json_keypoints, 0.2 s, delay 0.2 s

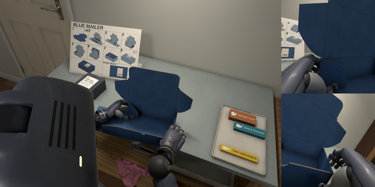R 475 -105 868, 52 11 -85, 85 -18 49, 57, tips 15 13 124, 22 88 125, 4 82 126, -12 81 122, -27 83 109. L 584 113 820, 41 -74 -53, -86 -12 -49, 40, tips 21 -25 123, 21 -81 125, 4 -80 126, -13 -81 122, -27 -82 109. Base. Camera -27 -184 1601, 67 28 -69, 40 -92 1
{"right": {"points": [412.7, -118.2, 970.2, 442.1, -98.4, 849.3, 507.3, -112.4, 887.2], "thumb": [15.1, 13.2, 124.1], "index": [21.9, 88.1, 124.6], "middle": [4.1, 81.7, 125.5], "ring": [-12.1, 81.0, 122.0], "little": [-27.4, 82.7, 109.2]}, "left": {"points": [535.1, 201.8, 884.4, 557.9, 109.3, 805.6, 609.7, 116.3, 835.2], "thumb": [21.4, -25.4, 123.4], "index": [20.7, -80.8, 125.4], "middle": [4.4, -80.3, 125.6], "ring": [-12.8, -80.6, 122.0], "little": [-27.3, -82.4, 109.2]}, "base": [0.0, 0.0, 0.000]}

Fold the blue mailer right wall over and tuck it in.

{"right": {"points": [419.8, -119.0, 964.8, 456.7, -100.8, 848.9, 503.2, -110.9, 874.8], "thumb": [15.2, 13.4, 124.1], "index": [19.9, 51.2, 118.6], "middle": [3.9, 79.8, 124.6], "ring": [-12.1, 81.1, 122.0], "little": [-27.0, 82.9, 109.1]}, "left": {"points": [541.2, 200.7, 879.8, 549.7, 106.7, 792.7, 629.3, 117.3, 837.4], "thumb": [-2.6, 7.7, 119.5], "index": [20.8, -80.0, 125.5], "middle": [4.5, -80.3, 125.6], "ring": [-12.7, -80.8, 122.0], "little": [-27.2, -83.1, 109.2]}, "base": [-0.3, 0.0, 0.000]}
